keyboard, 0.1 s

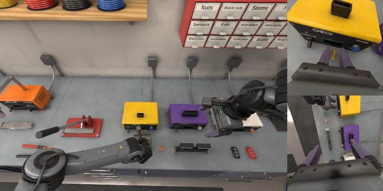R 239 448 220, -20 96 17, -3 -18 98, 94. L -10 767 301, -3 68 74, 100 0 4, 32. Base. Camera 808, 0 79 61, 100 0 0

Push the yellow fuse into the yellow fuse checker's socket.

L> x32
